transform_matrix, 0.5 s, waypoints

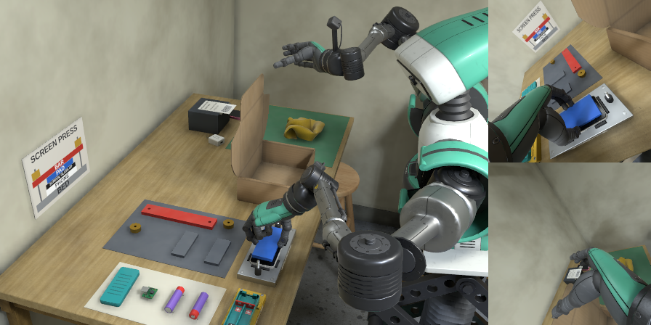R 504 -208 360, 95 3 -30, 4 -100 4, 96, tips 15 -12 123, 21 106 124, 4 106 125, -13 107 122, -28 104 102. L 423 171 46, 1 -1 -100, -100 0 -1, 42, tips 15 -18 124, 24 -75 125, 6 -75 125, -10 -43 56, -22 -42 51. Base. Camera 195 1113 826, 26 -82 -51, -95 -31 2
right matrix: 0.295 0.042 0.955 0.504 0.050 -0.998 0.028 -0.208 0.954 0.039 -0.297 0.360; gripper: 0.096; thumb: 0.015 -0.012 0.123; index: 0.021 0.106 0.124; middle: 0.004 0.106 0.125; ring: -0.013 0.107 0.122; little: -0.028 0.104 0.102
left matrix: 0.004 -1.000 0.008 0.423 -1.000 -0.004 -0.013 0.171 0.013 -0.008 -1.000 0.046; gripper: 0.042; thumb: 0.015 -0.018 0.124; index: 0.024 -0.075 0.125; middle: 0.006 -0.075 0.125; ring: -0.010 -0.043 0.056; little: -0.022 -0.042 0.051
base: 0.000 0.000 0.000

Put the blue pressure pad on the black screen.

right matrix: 0.295 0.042 0.955 0.504 0.050 -0.998 0.028 -0.208 0.954 0.039 -0.296 0.360
left matrix: 0.002 -1.000 0.010 0.423 -1.000 -0.003 -0.015 0.171 0.015 -0.010 -1.000 0.039; gripper: 0.045; thumb: 0.015 -0.016 0.124; index: 0.024 -0.076 0.125; middle: 0.006 -0.076 0.125; little: -0.021 -0.041 0.051
